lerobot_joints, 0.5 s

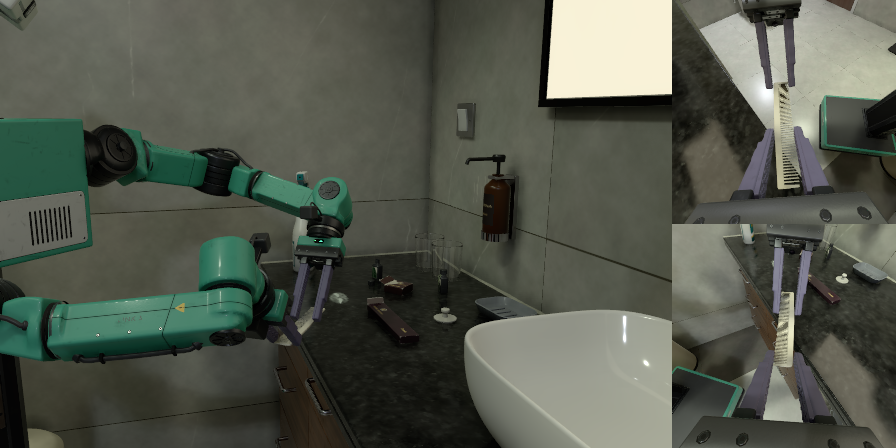R joints 48 -8 -37 51 -113 77 -72, 453 202 846, -15 73 -67, 98 21 0, 28. L joints 21 80 -34 81 -56 74 -93, 432 300 849, 14 -63 -76, -98 -21 0, 28. Torso joints 688. Camera 930 -477 1186, -48 85 -19, 87 49 0
{"right_j1.pos": 48.0, "right_j2.pos": -7.9, "right_j3.pos": -37.3, "right_j4.pos": 50.8, "right_j5.pos": -112.7, "right_j6.pos": 77.3, "right_j7.pos": -71.8, "right_grip.pos": 35, "left_j1.pos": 20.8, "left_j2.pos": 79.6, "left_j3.pos": -33.8, "left_j4.pos": 81.0, "left_j5.pos": -56.4, "left_j6.pos": 73.6, "left_j7.pos": -92.6, "left_grip.pos": 35, "t1.pos": 687.6}

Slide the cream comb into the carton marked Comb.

{"right_j1.pos": 47.8, "right_j2.pos": -7.7, "right_j3.pos": -37.4, "right_j4.pos": 51.4, "right_j5.pos": -112.7, "right_j6.pos": 77.5, "right_j7.pos": -71.5, "right_grip.pos": 28, "left_j1.pos": 20.5, "left_j2.pos": 80.0, "left_j3.pos": -33.8, "left_j4.pos": 81.7, "left_j5.pos": -56.1, "left_j6.pos": 73.2, "left_j7.pos": -92.3, "left_grip.pos": 27, "t1.pos": 687.6}
